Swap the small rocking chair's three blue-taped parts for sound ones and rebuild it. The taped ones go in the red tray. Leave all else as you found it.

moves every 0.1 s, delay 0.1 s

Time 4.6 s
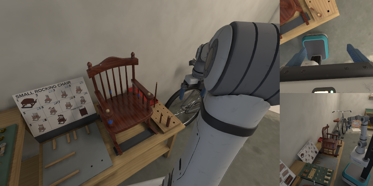C540 R571608371501600499598500521110e541520289

hold
R500497500
R500491500e500491500
R500482500e500482500
R500476500e500477500
R500473500e500478499
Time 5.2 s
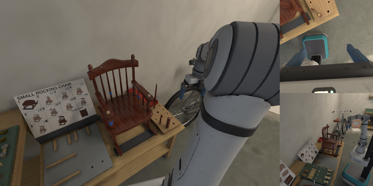C540 R571608371501600499598500521110e541520289

R500475500e500478499
R500478500e500478500
R500484500e501478502
R500492500e501486502
hold
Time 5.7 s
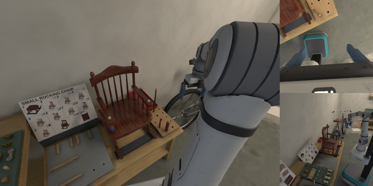C540 R571608371501600499598500521110e541520289

hold
hold
hold
hold
B506500496
B517500489
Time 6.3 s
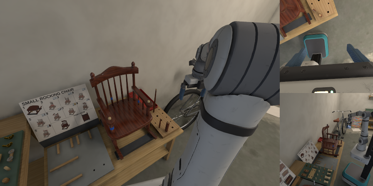C540 R571608371501600499598500521110e541520290

B527499479
B532499472
R501500500 B530499472
B522499477
hold
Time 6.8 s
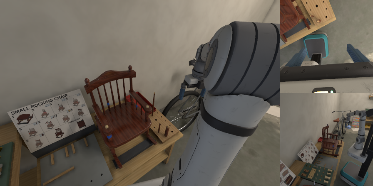C540 R571608371501600499598500521110e541520290

hold
hold
R499499500
hold
hold
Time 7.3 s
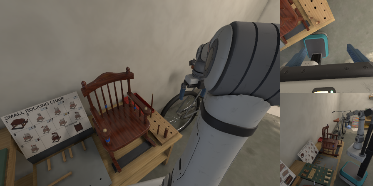C540 R571608371501600499598500521110e541520289

hold
hold
R492496506500499500460 B500500500
R482492512500498500460
R471487519500496500460
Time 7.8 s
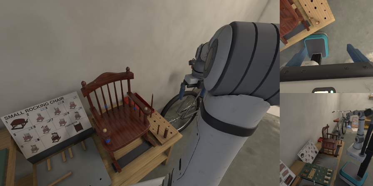C540 R569607373501600499598500522107e541520290

R464484524500495500460
R459482527500495500460
R458482528500495501460
R458481528500494501467
R458481528500494501500
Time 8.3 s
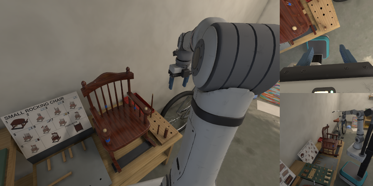C540 R550599386501600499595500530062e537522297

R457481528500494500500
R457482528500495500500
R457482527500495501500
R456483526500494501500
R456483526501494501500
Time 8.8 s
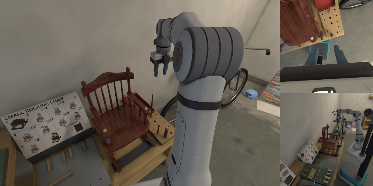C540 R527589400501600499592500539042e532526309

R456484527501495500500
R456483527500495500500
R456484527500494500500
R456484527500494501500
R457485526500494501500
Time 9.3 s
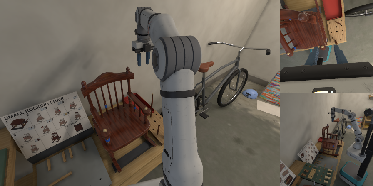C540 R504580413501600499587499549042e522536326

R457491523500493501500
R459499519501493500500
R473509511501495500500
R488515504
R498512500500499501500
